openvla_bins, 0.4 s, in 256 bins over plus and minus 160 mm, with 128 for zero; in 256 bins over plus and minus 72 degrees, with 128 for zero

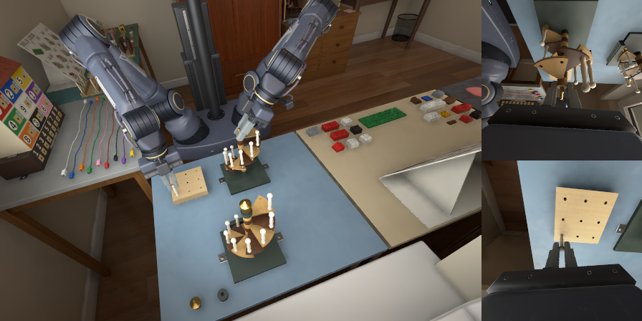R -215 78 705, 16 78 61, 88 -40 27, 10. L -3 -80 675, -51 69 52, 24 69 -68, 18. Base. Camera 1363, -9 -68 -72

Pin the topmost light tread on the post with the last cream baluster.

127 121 120 128 128 128 1 128 128 128 128 128 128 0 128 128 128
